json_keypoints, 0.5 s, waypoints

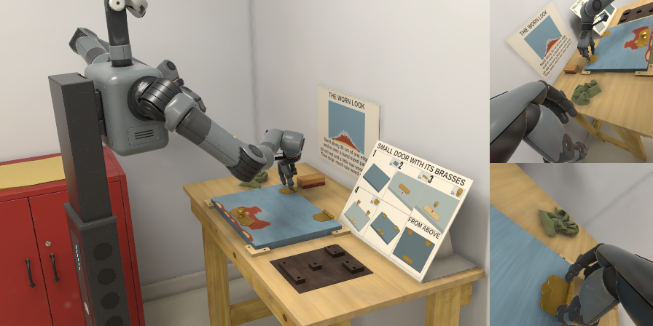R 603 -54 58, 15 -2 -99, 30 96 2, 23, tips 17 19 124, 26 74 125, 6 43 75, -13 40 67. L 429 392 246, -6 -5 -100, -69 73 0, 41, tips 17 -18 123, 26 -75 125, 6 -75 125, -15 -75 121. Camera -452 -1630 803, 46 83 -33, 86 -50 -5
{"right": {"points": [585.5, -51.0, 176.3, 597.0, -74.4, 57.2, 609.7, -33.2, 58.1], "thumb": [16.9, 18.9, 123.6], "index": [25.9, 73.5, 125.1], "middle": [5.6, 43.5, 75.1], "ring": [-13.1, 40.2, 66.8]}, "left": {"points": [436.1, 398.0, 365.4, 408.2, 413.7, 245.9, 449.9, 369.8, 245.7], "thumb": [17.0, -18.2, 123.4], "index": [26.1, -75.1, 124.6], "middle": [5.6, -75.4, 124.6], "ring": [-15.1, -75.0, 121.2]}}

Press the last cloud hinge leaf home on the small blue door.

{"right": {"points": [582.3, -50.2, 158.9, 593.2, -71.6, 39.7, 604.8, -34.2, 40.5], "thumb": [16.7, 22.0, 123.6], "index": [25.3, 71.0, 124.8], "middle": [5.6, 44.5, 75.1], "ring": [-13.1, 40.7, 67.0]}, "left": {"points": [436.1, 398.3, 365.2, 408.3, 414.0, 245.7, 449.9, 370.1, 245.5], "thumb": [16.9, -18.3, 123.5], "index": [25.8, -75.1, 124.6], "middle": [5.6, -75.3, 124.6], "ring": [-15.3, -74.8, 121.1]}}
